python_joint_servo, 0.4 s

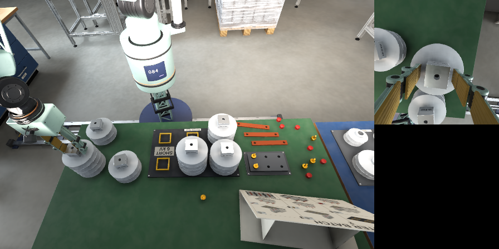R joints 40 40 114 0 26 -18, 567 -446 185, 0 0 -100, -37 -93 0, 73. Torso joints 202. Base. Camera 1078 -78 852, -56 14 -82, 32 94 -6
arm.servo_j([0.693, 0.704, 1.992, 0.000, 0.448, -0.314])
arm.gripper.move(0.073)
torso.move(0.202)
base.move(0.000, 0.000, 0.000)

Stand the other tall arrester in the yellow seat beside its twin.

arm.servo_j([0.693, 0.703, 1.993, 0.000, 0.445, -0.305])
arm.gripper.move(0.033)
